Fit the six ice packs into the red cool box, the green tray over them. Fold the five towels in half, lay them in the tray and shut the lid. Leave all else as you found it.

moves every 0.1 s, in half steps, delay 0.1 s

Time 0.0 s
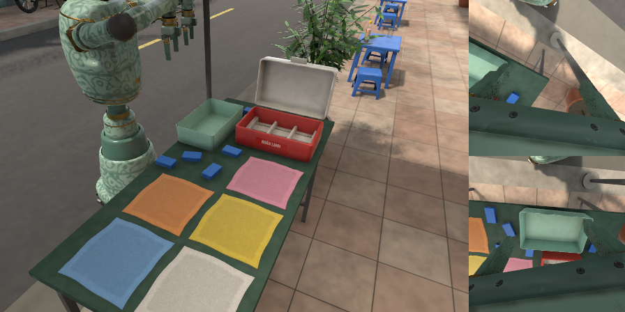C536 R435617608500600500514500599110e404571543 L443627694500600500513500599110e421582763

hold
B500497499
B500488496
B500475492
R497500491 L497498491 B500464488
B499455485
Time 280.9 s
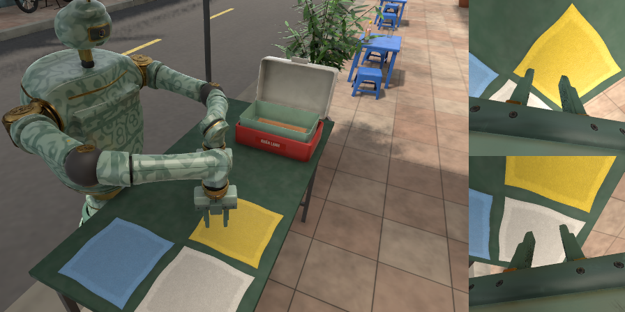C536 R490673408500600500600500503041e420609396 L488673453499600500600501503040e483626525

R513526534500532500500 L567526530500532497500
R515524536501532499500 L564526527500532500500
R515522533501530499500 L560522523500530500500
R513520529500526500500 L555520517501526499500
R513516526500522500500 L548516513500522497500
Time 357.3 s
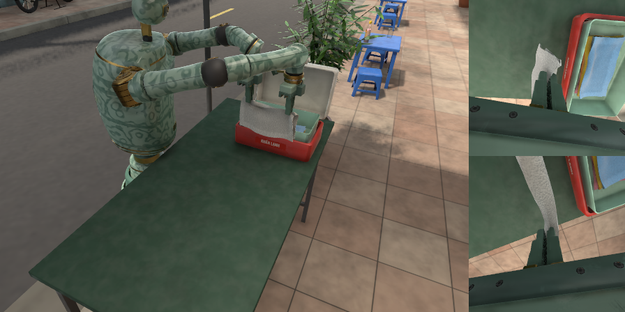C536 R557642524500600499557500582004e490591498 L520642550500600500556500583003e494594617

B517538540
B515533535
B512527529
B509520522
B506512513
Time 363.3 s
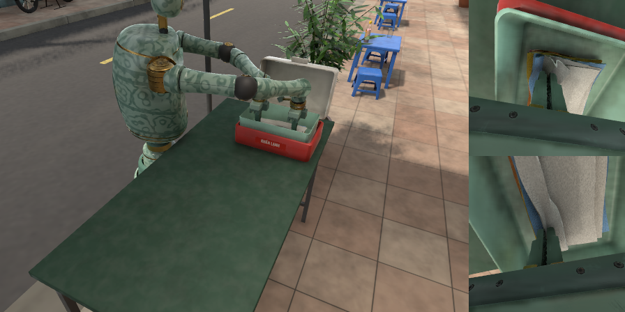C536 R572690563501600502543498590004e512617525 L532690582501600502543498590003e496624643

L497502497
hold
hold
R501488501501500499500 L500488503
R503476506503500497500 L501478507504500499500
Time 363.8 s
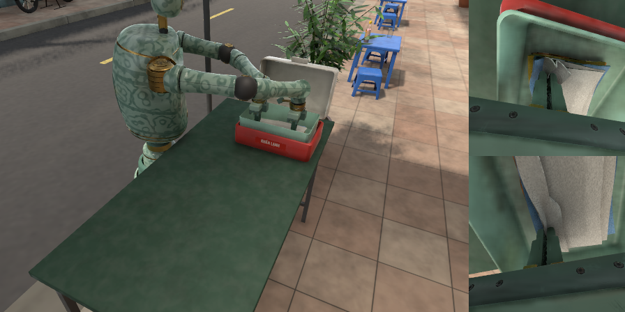C536 R572691562500600501543499590004e512617525 L531691581501600500543499590003e495625643

R505466511506500497500 L504466513509500497500
R508460517509500497500 L505460517509500497500
R509456524510500496500 L509456524510500496500
R512456530510500493500 L512458530510500496500
R515456533510500493500 L513456531510500496500
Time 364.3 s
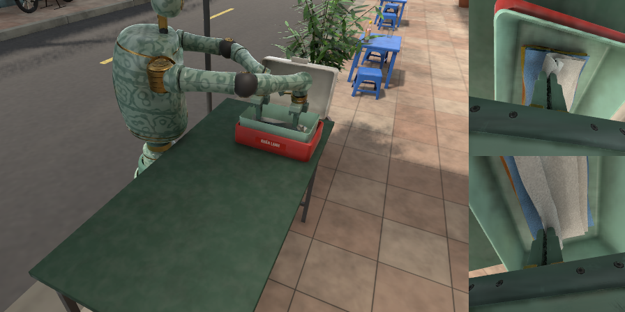C536 R574681566504600508543492590004e512614524 L534681586504600508543491590003e496619644

R515458533510500496500 L515456533511500495500
R515456533510500496500 L516458534511500495500
R513456534511500495500 L515458533511500495500
R515456533511500495500 L513456534511500495500
R515458533511500495500 L513456534510500496500
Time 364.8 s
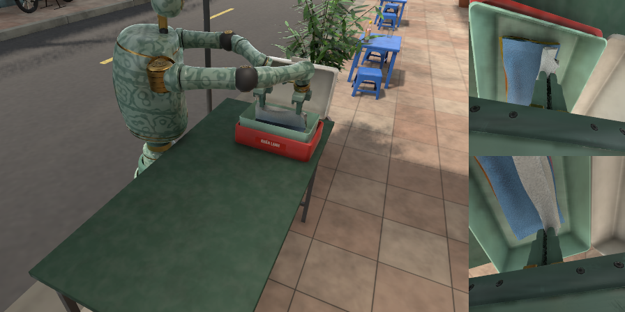C536 R578670575508598517542481589004e513610528 L538670594508598517542481589003e497610647

R515458533509500495500 L515460533510500496500
R515460533509500495500 L513462531510500496500
R513464531507500496500 L513464531507500496500
R512470527507500496500 L511468529506500497500
R509472524 L509472524506498497500
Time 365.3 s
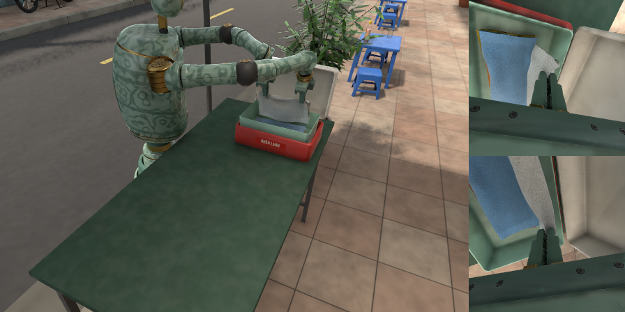C536 R582660583511596525541473587004e513607534 L542660603512596524542473587003e497603651

R508476520504500496500 L508478520506500497500
R507480516 L505482514504500499500
R505486511504500499500 L504486510
R503492506 L503492506501500499500
L500496503501500499500
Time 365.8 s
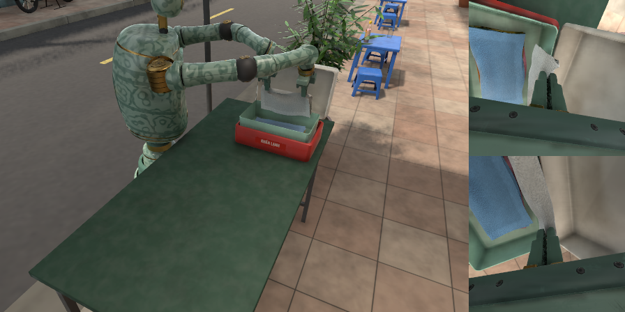C536 R585655588513595528541469586004e513605540 L544655607513595527541470586003e496600652

hold
hold
hold
hold
hold
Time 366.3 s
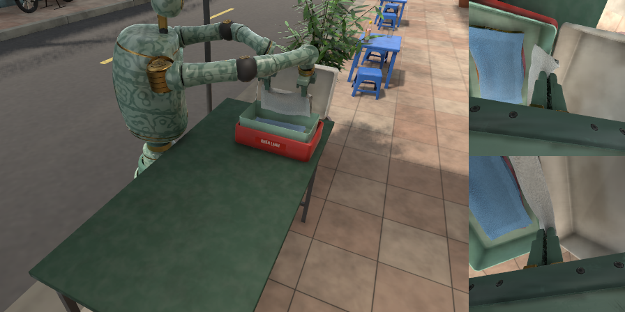C536 R585655588513595528541469586004e513605540 L544655607513595528541469586003e496599652

hold
hold
hold
hold
hold
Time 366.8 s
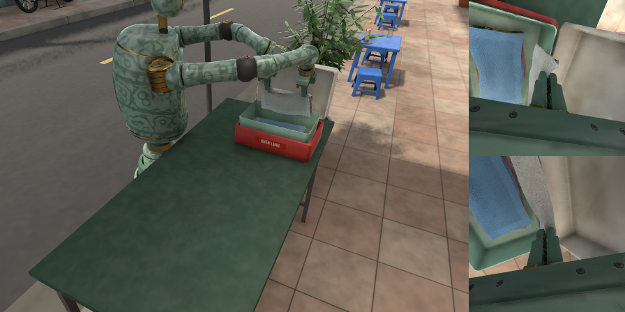C536 R585655588513595528541469586004e513605540 L544655607513595528541469586003e496599652

hold
hold
R497508500 L499510499
R497520497 L497522497
R497532494 L496532496
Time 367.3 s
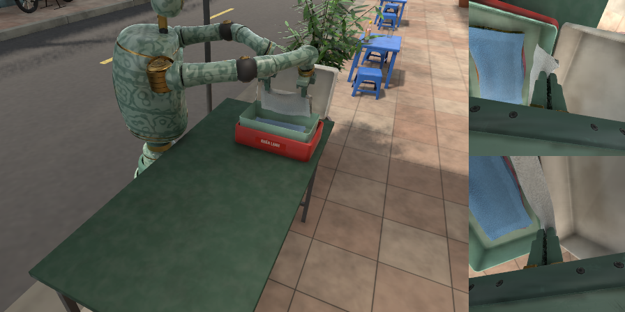C536 R584656588513595528541469586004e513605539 L544656607513595528541469586003e496600652

R496536493500502500500 L496536493
R492538486496502501500 L492538486496500501500
R489536477494500503500 L488536478494500503500
R487534471493500504500 L485534473493500504500
R484534468491500503500 L484534468493500504500
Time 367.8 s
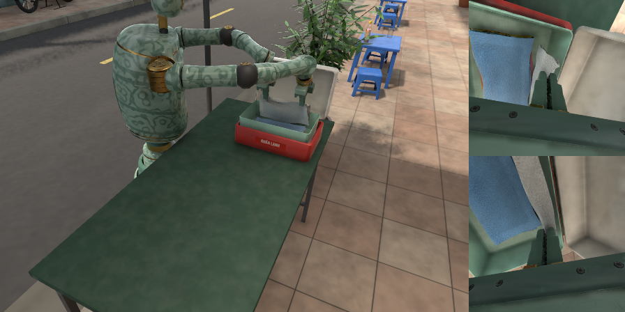C536 R583666584512596525541472587004e513610535 L542666603512596525541472587003e497606651

R484532468491500503500 L484532468491500503500
R484530468493500504500 L483530467491500503500
R484530468491500505500 L483530467490500504500
R484532468490500504500 L483532467490500504500
R484532468490500504500 L484532468491500505500
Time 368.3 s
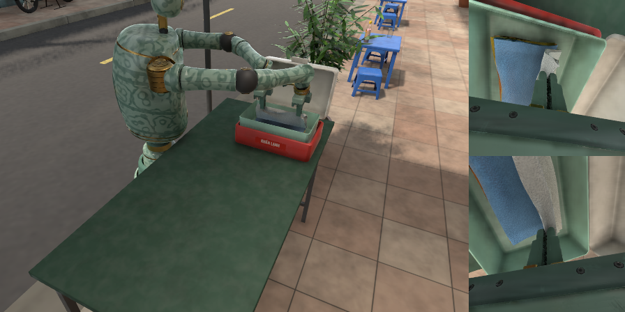C536 R579675575508598518542481588004e513612529 L538675595508598517542481589003e497612648

R484530468491500505500 L484530468493500504500
R485530467491500505500 L484530468491500503500
R484530468491500503500 L484530468490500504500
R485530470490500504500 L484530471490500504500
R487528471490500504500 L485528473490500504500
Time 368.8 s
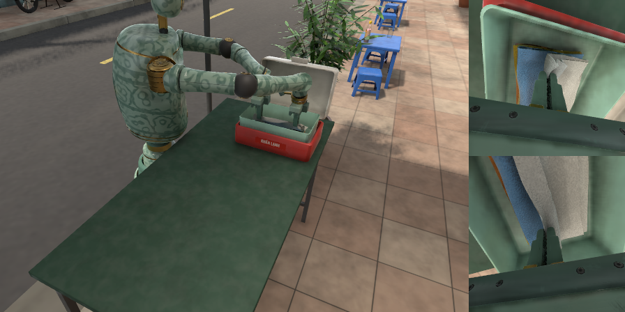C536 R575684567505599510543489590004e512615524 L534684586504599510542489590003e496618644

R488524476490500504500 L488524476490500504500
R488520478490500504500 L488520478490500504500
R489516483490500504500 L489518483490500504500
R493514487493500504500 L492514486493500504500
R496508493
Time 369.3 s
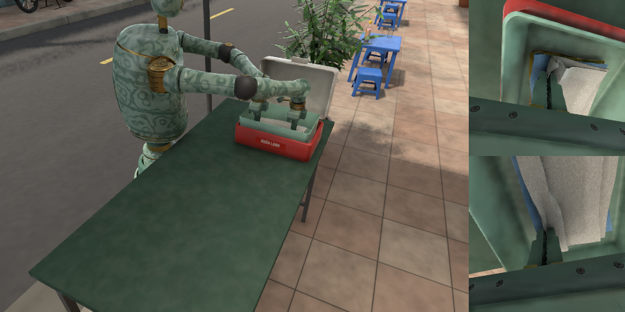C536 R572690561501600501543499590004e512616523 L531690581501600501543498590003e495624642

L497502497499500501500
R499498499499500499500
hold
hold
hold
R500498500500500500515 L497498500500500500515
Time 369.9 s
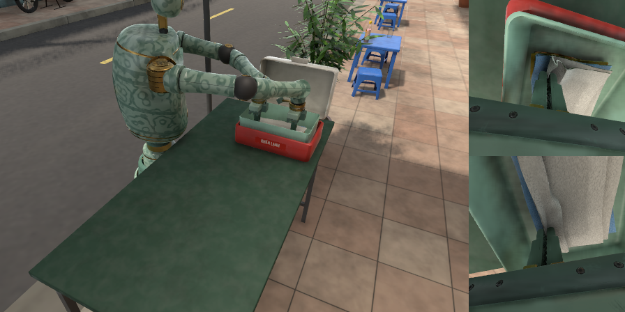C536 R571690560500600500543500590004e512617524 L531690580500600500543500590003e495625642

hold
hold
hold
hold
hold
hold
L500500500
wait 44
R500486500 L499486501
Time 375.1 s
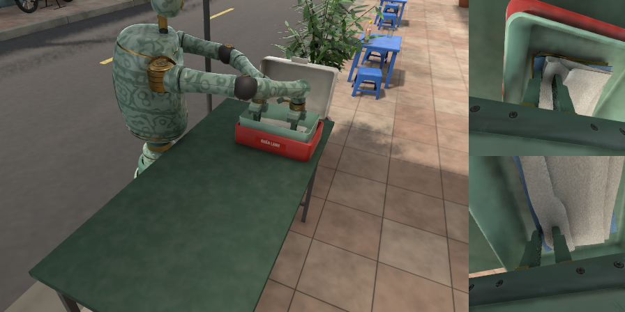C536 R572690560500600500543500590019e512617524 L531690580500600500543500590018e495625642

R500472503 L500470503
R498460504 L501458507
R498452507 L500450508
R500442511 L501442513
R498436516 L500438517
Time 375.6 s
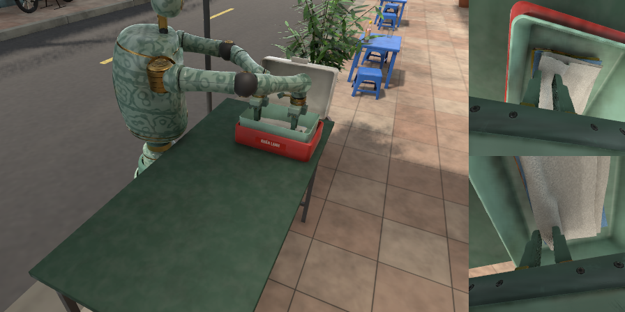C536 R572683561500600500543500590019e512612523 L531682581500600500543499590018e496620644

R497440517 L499440520
R497444514 L500444517
R498452513 L501452516
R498458510 L500458514
R498466510 L500466511
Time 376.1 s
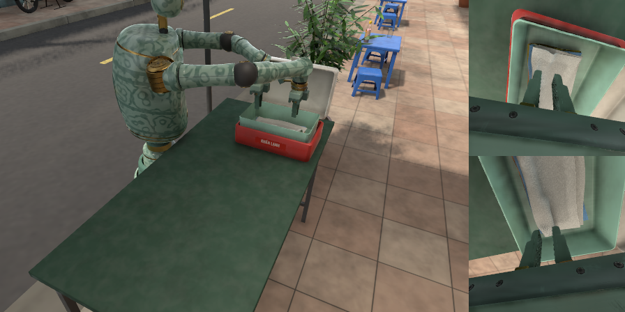C536 R572668565500600500543499590019e512604525 L532668585500600500543500590018e497611649

R498472507 L498472510
R498484504 L500484506
hold
hold
hold
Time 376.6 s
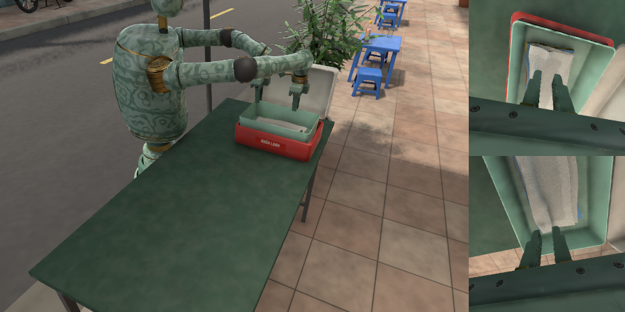C536 R572662567500600500543500590019e511601527 L532662588500600500543500590018e497607651

hold
L497498503 B500500499
L498498504 B500500498
L500498508 B500499496
L500500511500498500500 B500499495
R499498499 L500500514500496500500 B499499493
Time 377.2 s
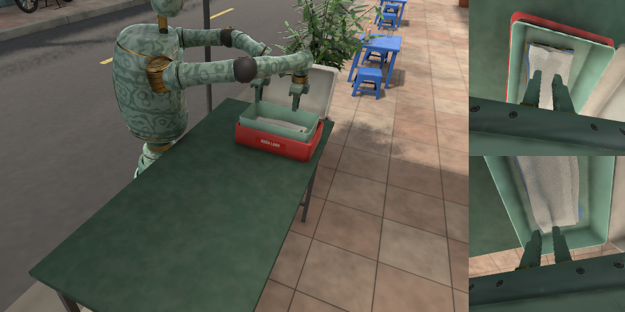C536 R571662566500600500544500590019e511601526 L532662588500600500543500590018e498607651

L501500518500496500500 B499499491
L501498521500496500500 B499498490
L501498524500496500500 B500498489
L501498527500494500500 B500497487
L501498530500494500500 B499497486
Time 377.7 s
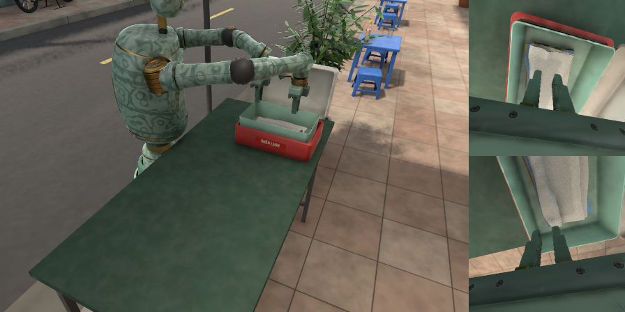C536 R570662559500600500547499588019e508601522 L532662588500600500543500590018e499607653

L501500533500494500500 B499497485
L500500535500494500500 B499498483
L502500540500492500500 B499497482
L502500540500492500500 B499497481
L500498541500492500500 B499496480
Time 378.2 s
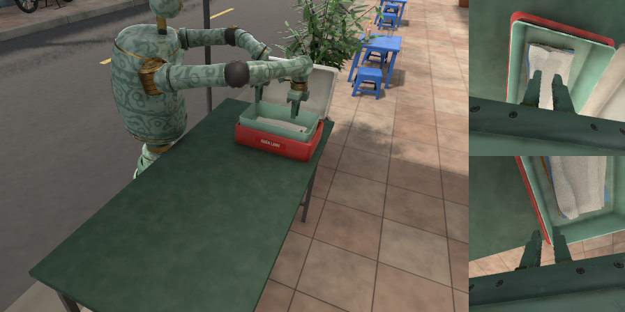C536 R567662548500600500552500585019e504601514 L532662588500600500543500590018e503606655

L502498542500492500500 B499496479
L502498545500492500500 B498496478
L500498547500492500500 B498497477
L502498548501490501500 B499496477
L503500550501490501500 B499496477
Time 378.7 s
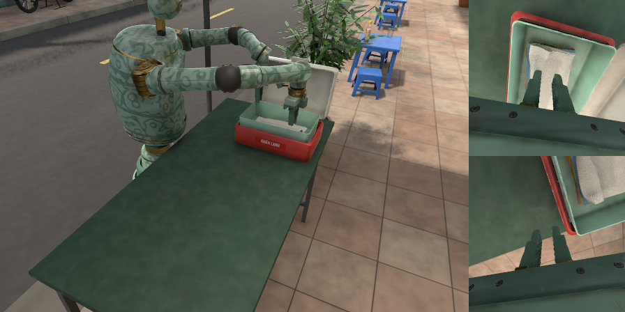C536 R563662534500600500559499581019e496601505 L532662588501600500543500590018e507606656

L503500550500490500500 B498496476
L501498551500490500500 B498496475
L500498552500490500500 B499495475
L501500551500490500500 B499495475
L503500552501490501500 B499496475
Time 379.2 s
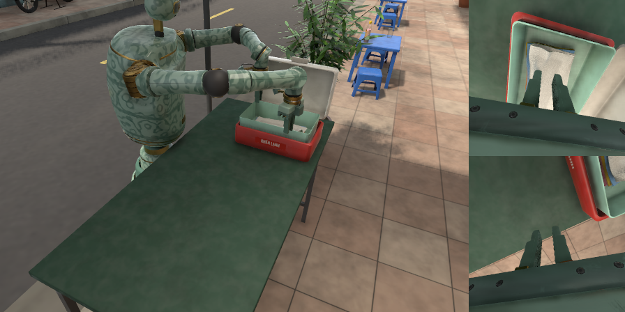C536 R556662518500600500566499575019e487601495 L531662588500600500543500590018e510605657

L503498552501490501500 B498496475
L501498554500490500500 B498496475
L501498551500490500500 B498496475
L502500548500492500500 B499496476
L503500550500492500500 B499496477
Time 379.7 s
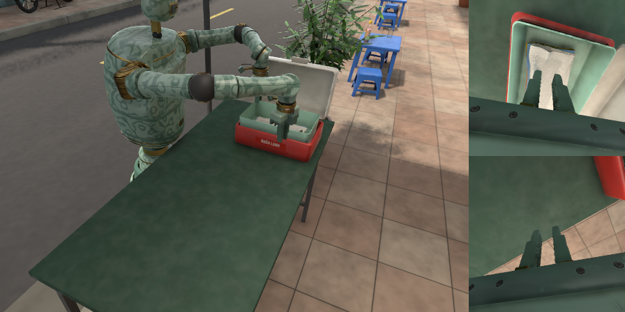C536 R547662502500600500572499569019e477601486 L531662588500600500543500590018e513604658

L503498550500490500500 B499496477
L502498548500490500500 B499496477
L500498544501492501500 B499496478
L502500542501492501500 B498496479
L502500542500492500500 B498496480
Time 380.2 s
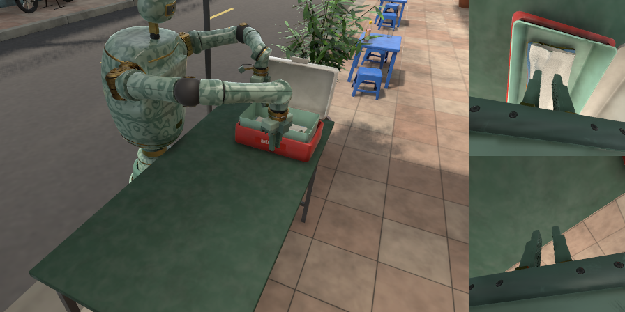C536 R539662488500600500578499563019e467601478 L532662587500600500543500590018e515604658

L500500541501492499500 B499497481
L500498538501492499500 B499497482
L503500535500494500500 B499497483
L502500531500494500500 B499497484
L501498530500494500500 B499498485
